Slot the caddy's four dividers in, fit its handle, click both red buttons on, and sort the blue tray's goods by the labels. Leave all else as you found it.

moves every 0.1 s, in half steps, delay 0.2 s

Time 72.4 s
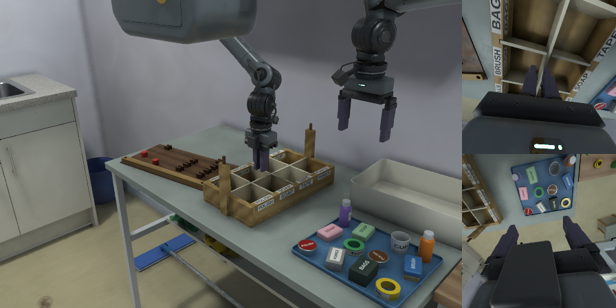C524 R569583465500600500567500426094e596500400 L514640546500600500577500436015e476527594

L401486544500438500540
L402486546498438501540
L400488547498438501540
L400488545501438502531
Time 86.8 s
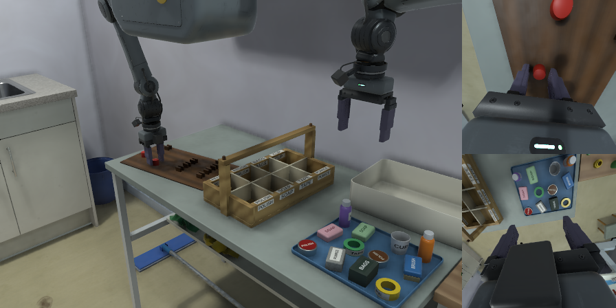C524 R569583465500600500567500426094e596500400 L421662605500600500575500566040e404518600

L502500499
L502500499500500500460
hold
hold
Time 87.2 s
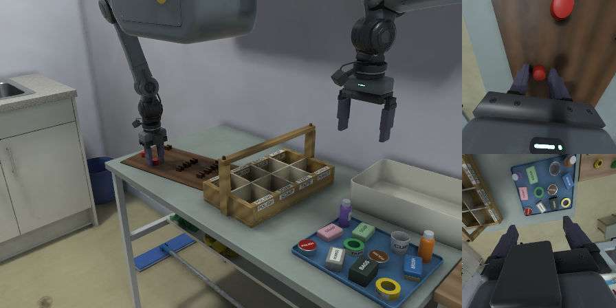C524 R569583465500600500567500426094e596500400 L421662605500600500575500566040e404518600

hold
hold
hold
hold
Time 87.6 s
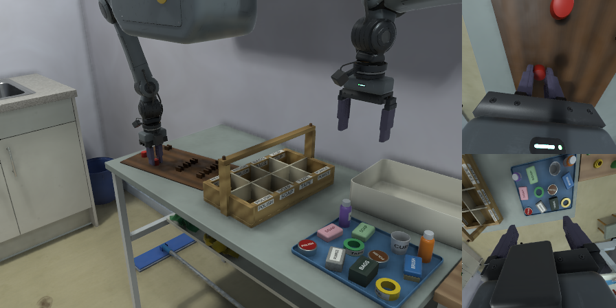C524 R569583465500600500567500426094e596500400 L421662605500600500575500566024e404519600

hold
L500482500
L503464501
L517448499
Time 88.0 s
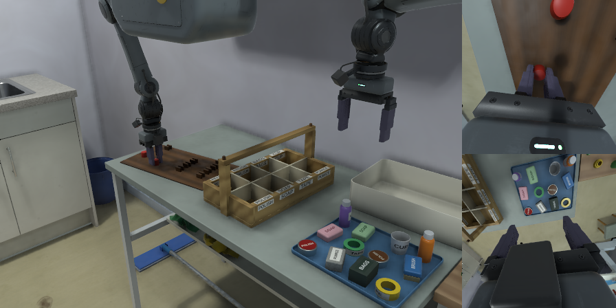C524 R569583465500600500567500426094e596500400 L421661605500600500575500566024e403517600

L539440493
L569446487
L592458483
L602462481
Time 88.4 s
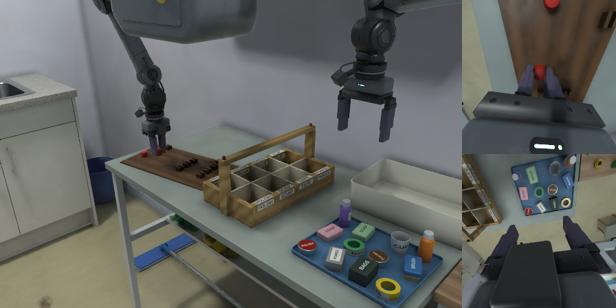C524 R569583465500600500567500426094e596500400 L429649604500600500575500566024e399510601

L603462480
L602464481
L603464480e554504521
L603464480
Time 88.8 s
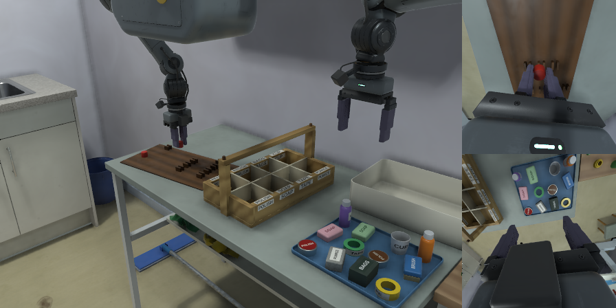C524 R569583465500600500567500426094e596500400 L452640600500600500575500566024e406511604

L602462483
L601464479
L602462481
L602462481
